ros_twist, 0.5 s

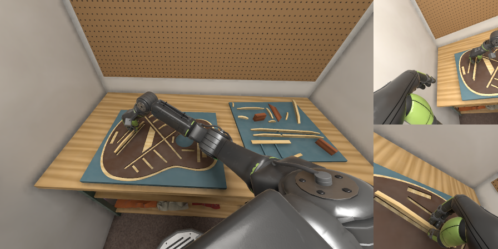R 626 -31 922, 4 4 -100, 78 62 6, 4, tips 15 37 125, 24 56 126, 7 56 126, -10 42 57, -22 41 52. L 390 284 1287, -5 -16 -99, -99 17 2, 96, tips 15 12 123, 21 -106 124, 4 -106 125, -13 -107 122, -28 -104 102. Base. Head -29 46. Camera 92 -38 1433, 61 -34 -72, -48 -88 0

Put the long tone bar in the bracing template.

right_twist: {linear: {x: 0.002, y: -0.003, z: -0.005}, angular: {x: -0.04, y: 0.00, z: 0.02}}
right_gripper: {position: 0.000}
right_thumb: {thumb_x: 0.000, thumb_y: 0.000, thumb_z: 0.000}
right_index: {index_x: 0.000, index_y: 0.000, index_z: 0.000}
right_middle: {middle_x: 0.000, middle_y: 0.000, middle_z: 0.000}
right_ring: {ring_x: 0.000, ring_y: 0.000, ring_z: 0.000}
right_little: {little_x: 0.000, little_y: 0.000, little_z: 0.000}
left_twist: {linear: {x: 0.000, y: 0.000, z: 0.000}, angular: {x: 0.00, y: 0.00, z: 0.00}}
left_gripper: {position: 0.096}
left_thumb: {thumb_x: 0.000, thumb_y: 0.000, thumb_z: 0.000}
left_index: {index_x: 0.000, index_y: 0.000, index_z: 0.000}
left_middle: {middle_x: 0.000, middle_y: 0.000, middle_z: 0.000}
left_ring: {ring_x: 0.000, ring_y: 0.000, ring_z: 0.000}
left_little: {little_x: 0.000, little_y: 0.000, little_z: 0.000}
cmd_vel: {linear: {x: 0.000, y: 0.000}, angular: {z: 0.000}}
head: {pan: 0.00, tilt: 0.00}
